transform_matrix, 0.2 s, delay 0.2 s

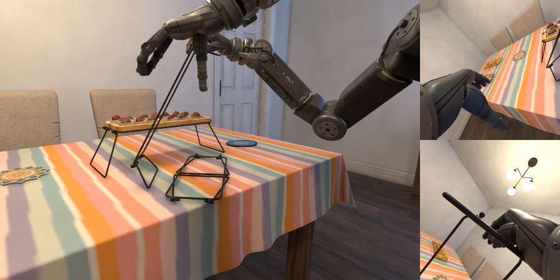R 578 -358 369, 84 27 -46, 44 14 89, 0, tips 11 47 100, 18 41 105, 3 39 104, -10 38 102, -23 44 91. L 552 -63 293, 26 0 -97, -97 0 -26, 81, tips 13 10 103, 18 -89 104, 3 -90 105, -11 -90 102, -24 -88 86. Camera 450 371 286, 10 -97 -22, -99 -10 1
right matrix: -0.305 0.442 0.844 0.578 0.952 0.139 0.272 -0.358 0.003 0.886 -0.463 0.369; gripper: 0.000; thumb: 0.011 0.047 0.100; index: 0.018 0.041 0.105; middle: 0.003 0.039 0.104; ring: -0.010 0.038 0.102; little: -0.023 0.044 0.091
left matrix: -0.001 -0.966 0.258 0.552 -1.000 0.001 -0.004 -0.063 0.003 -0.258 -0.966 0.293; gripper: 0.081; thumb: 0.013 0.010 0.103; index: 0.018 -0.089 0.104; middle: 0.003 -0.090 0.105; ring: -0.011 -0.090 0.102; little: -0.024 -0.088 0.086

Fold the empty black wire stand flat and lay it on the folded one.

right matrix: -0.301 0.116 0.946 0.664 0.953 0.040 0.299 -0.340 -0.004 0.992 -0.123 0.412; thumb: 0.018 0.071 0.082; index: 0.016 0.023 0.094; middle: 0.004 0.030 0.099
left matrix: -0.002 -0.966 0.258 0.552 -1.000 0.001 -0.005 -0.063 0.005 -0.258 -0.966 0.293
